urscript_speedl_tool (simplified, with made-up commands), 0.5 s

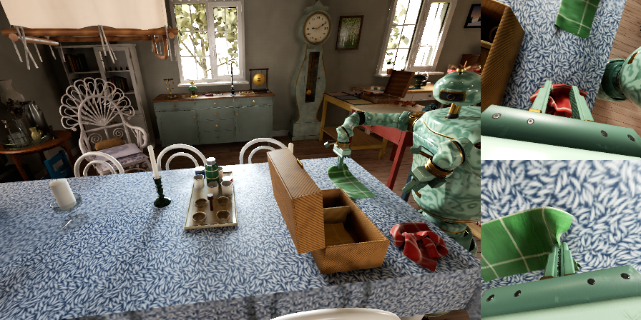R 557 634 1168, 0 100 -5, -7 5 100, 2. L 616 487 703, -9 91 41, 98 0 22, 34. Base. Camera 683, -1 44 90, 100 3 0

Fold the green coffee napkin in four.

right: speedl(in_tool([0.000, -0.041, -0.062, 0.07, 0.01, 0.00]), a=5)
right: rq_move(251)
left: speedl(in_tool([0.000, 0.000, 0.000, 0.00, 0.00, 0.00]), a=5)
left: rq_move(177)
set_base([0.000, 0.000, 0.000])
